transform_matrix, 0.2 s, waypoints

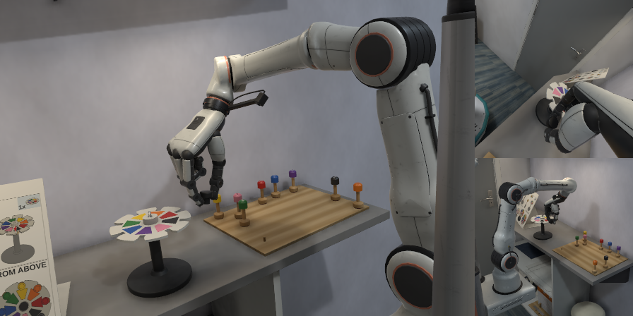R 503 173 165, 0 -2 -100, -16 99 -2, 9, tips 22 45 176, 23 85 178, 10 64 89, -14 61 80, -31 59 73. Base. Camera -257 548 469, 82 -51 -26, -55 -83 -10
matrix: -0.986 -0.165 0.003 0.503 -0.165 0.986 -0.019 0.173 0.000 -0.019 -1.000 0.165; gripper: 0.009; thumb: 0.022 0.045 0.176; index: 0.023 0.085 0.178; middle: 0.010 0.064 0.089; ring: -0.014 0.061 0.080; little: -0.031 0.059 0.073
base: 0.000 0.000 0.000

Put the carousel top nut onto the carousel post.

matrix: -0.943 -0.333 0.006 0.506 -0.333 0.943 -0.010 0.222 -0.003 -0.012 -1.000 0.181; gripper: 0.000; thumb: 0.023 0.056 0.173; index: 0.024 0.076 0.175; middle: 0.009 0.064 0.089; ring: -0.014 0.062 0.079; little: -0.030 0.059 0.073
